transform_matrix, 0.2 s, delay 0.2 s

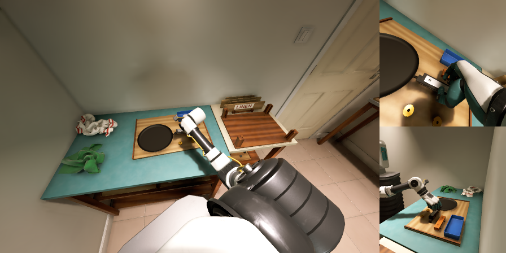R 513 -376 871, 7 14 -99, 89 -45 0, 11, tips 18 28 106, 18 65 108, 6 43 74, -10 40 66, -22 39 60. Base. Head -38 47. Camera 60 -54 1493, 53 -42 -74, -62 -79 1
matrix: 0.442 0.894 0.071 0.513 0.883 -0.447 0.142 -0.376 0.159 0.000 -0.987 0.871; gripper: 0.011; thumb: 0.018 0.028 0.106; index: 0.018 0.065 0.108; middle: 0.006 0.043 0.074; ring: -0.010 0.040 0.066; little: -0.022 0.039 0.060
base: 0.000 0.000 0.000
head: -0.667 0.817

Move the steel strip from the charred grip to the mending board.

matrix: 0.437 0.897 0.071 0.514 0.885 -0.443 0.143 -0.377 0.159 0.000 -0.987 0.847; little: -0.021 0.039 0.059
head: -0.665 0.816
